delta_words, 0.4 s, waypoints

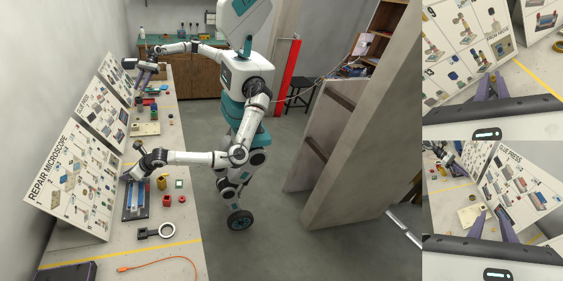R -394 551 1205, -30 64 -71, -92 0 39, 39. L -350 735 677, -71 67 22, 30 0 95, 17. Base. Camera 1596, 3 60 80, 100 -5 0

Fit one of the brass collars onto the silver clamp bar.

L right 17 up 77 near 6 ccw 5 close 17 B500500500
